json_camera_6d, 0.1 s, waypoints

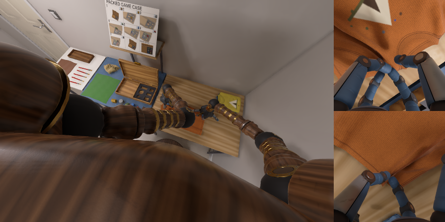R 369 53 1142, -1 39 92, 33 -87 37, 1, tips 0 -10 179, 146 0 157, 1 10 179, -145 0 159. L -1 -73 1179, -1 39 92, -33 87 -37, 40, tips 0 29 179, 7 0 165, 0 -30 179, -7 0 167. Base. Head 18 69. Camera 1127, 0 -36 -93
{"right": {"position": [0.369, 0.053, 1.142], "rotation": [-0.942, -0.312, 0.122, 0.335, -0.866, 0.371], "gripper": 0.001, "thumb": [0.000, -0.010, 0.179], "index": [0.146, 0.000, 0.157], "middle": [0.001, 0.010, 0.179], "ring": [-0.145, 0.000, 0.159]}, "left": {"position": [-0.001, -0.073, 1.179], "rotation": [0.943, 0.311, -0.120, -0.333, 0.867, -0.371], "gripper": 0.040, "thumb": [0.000, 0.029, 0.179], "index": [0.007, 0.000, 0.165], "middle": [0.000, -0.030, 0.179], "ring": [-0.007, 0.000, 0.167]}, "base": [0.000, 0.000, 0.000], "head": [0.319, 1.197]}

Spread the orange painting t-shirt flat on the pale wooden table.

{"right": {"position": [0.369, 0.051, 1.149], "rotation": [-0.942, -0.312, 0.121, 0.335, -0.870, 0.362], "gripper": 0.000, "thumb": [0.000, -0.010, 0.179], "index": [0.146, 0.000, 0.157], "middle": [0.000, 0.009, 0.179], "ring": [-0.146, 0.000, 0.158]}, "left": {"position": [0.001, -0.077, 1.181], "rotation": [0.943, 0.310, -0.121, -0.333, 0.872, -0.360], "gripper": 0.040, "thumb": [0.000, 0.030, 0.179], "index": [-0.003, 0.000, 0.157], "middle": [0.000, -0.029, 0.180], "ring": [0.002, 0.000, 0.160]}, "base": [0.000, 0.000, 0.000], "head": [0.319, 1.197]}
